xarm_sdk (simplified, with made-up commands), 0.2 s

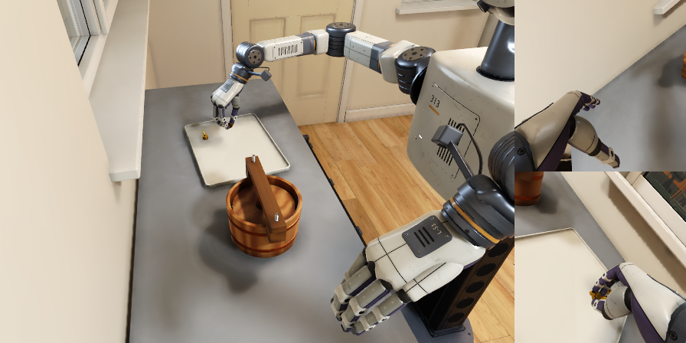R 548 -438 69, 0 -1 -100, 90 44 0, 9, tips 15 35 124, 24 58 126, 6 59 125, -10 41 57, -21 41 52. L 461 360 283, 0 0 -100, -100 0 0, 96, tips 15 12 123, 21 -106 124, 4 -106 125, -13 -107 122, -28 -104 102. Camera 670 584 694, -16 -76 -63, -98 21 0
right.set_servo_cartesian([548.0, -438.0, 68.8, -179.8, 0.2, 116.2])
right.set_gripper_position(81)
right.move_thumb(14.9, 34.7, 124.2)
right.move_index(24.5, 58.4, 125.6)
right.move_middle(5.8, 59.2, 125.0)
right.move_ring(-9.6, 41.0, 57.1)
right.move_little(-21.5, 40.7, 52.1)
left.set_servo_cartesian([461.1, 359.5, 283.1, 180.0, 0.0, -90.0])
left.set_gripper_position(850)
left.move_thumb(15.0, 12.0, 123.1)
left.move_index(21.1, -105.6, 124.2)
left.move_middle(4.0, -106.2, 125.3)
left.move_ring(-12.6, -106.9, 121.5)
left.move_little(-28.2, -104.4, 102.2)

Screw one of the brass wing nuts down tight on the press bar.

right.set_servo_cartesian([545.5, -397.3, 94.8, -179.9, -0.2, 126.2])
right.set_gripper_position(0)
right.move_thumb(17.4, 45.7, 121.1)
right.move_index(22.9, 52.1, 123.6)
right.move_middle(5.6, 54.0, 122.3)
right.move_ring(-10.6, 42.0, 56.1)
right.move_little(-21.2, 40.8, 51.9)
left.set_servo_cartesian([461.1, 359.9, 283.2, 180.0, 0.0, -89.9])
